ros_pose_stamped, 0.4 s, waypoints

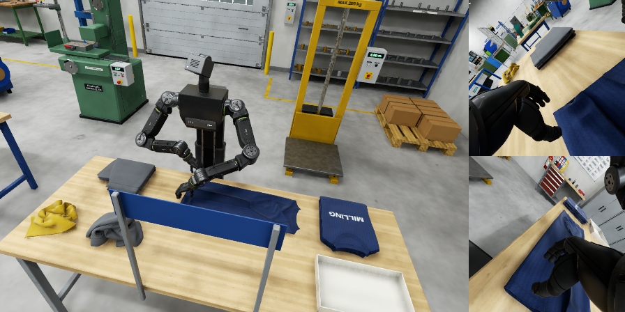R 281 20 91, 0 0 -100, 0 100 0, 48, tips 13 9 104, 18 70 105, 4 70 105, -11 71 102, -23 72 92. L 495 22 93, 0 0 -100, -1 100 0, 48, tips 12 -9 104, 18 -70 105, 3 -70 105, -10 -70 102, -24 -72 91. Base. Camera 1500 426 1155, -80 -12 -58, -20 98 7
right_pose: {position: {x: 0.2812, y: 0.0200, z: 0.0911}, orientation: {x: 0.001, y: -1.000, z: 0.001, w: 0.001}}
right_gripper: {position: 0.0481}
right_thumb: {thumb_x: 0.0128, thumb_y: 0.0090, thumb_z: 0.1045}
right_index: {index_x: 0.0176, index_y: 0.0698, index_z: 0.1053}
right_middle: {middle_x: 0.0036, middle_y: 0.0697, middle_z: 0.1052}
right_ring: {ring_x: -0.0106, ring_y: 0.0705, ring_z: 0.1020}
right_little: {little_x: -0.0231, little_y: 0.0718, little_z: 0.0917}
left_pose: {position: {x: 0.4946, y: 0.0221, z: 0.0925}, orientation: {x: 0.005, y: -1.000, z: 0.000, w: 0.001}}
left_gripper: {position: 0.0478}
left_thumb: {thumb_x: 0.0124, thumb_y: -0.0093, thumb_z: 0.1042}
left_index: {index_x: 0.0178, index_y: -0.0697, index_z: 0.1053}
left_middle: {middle_x: 0.0033, middle_y: -0.0695, middle_z: 0.1053}
left_ring: {ring_x: -0.0103, ring_y: -0.0702, ring_z: 0.1021}
left_little: {little_x: -0.0235, little_y: -0.0721, little_z: 0.0914}
base: {forward: 0.0000, left: 0.0000, turn_left: 0.000}

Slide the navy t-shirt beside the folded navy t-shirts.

right_pose: {position: {x: 0.2813, y: 0.0234, z: 0.0910}, orientation: {x: 0.002, y: -1.000, z: 0.005, w: 0.001}}
right_gripper: {position: 0.0477}
right_thumb: {thumb_x: 0.0125, thumb_y: 0.0082, thumb_z: 0.1040}
right_index: {index_x: 0.0176, index_y: 0.0696, index_z: 0.1053}
right_middle: {middle_x: 0.0036, middle_y: 0.0695, middle_z: 0.1051}
right_ring: {ring_x: -0.0107, ring_y: 0.0707, ring_z: 0.1019}
left_pose: {position: {x: 0.4949, y: 0.0255, z: 0.0923}, orientation: {x: 0.005, y: -1.000, z: 0.002, w: 0.002}}
left_gripper: {position: 0.0479}
left_thumb: {thumb_x: 0.0125, thumb_y: -0.0088, thumb_z: 0.1042}
left_index: {index_x: 0.0177, index_y: -0.0693, index_z: 0.1053}
left_middle: {middle_x: 0.0033, middle_y: -0.0694, middle_z: 0.1053}
left_ring: {ring_x: -0.0103, ring_y: -0.0700, ring_z: 0.1020}
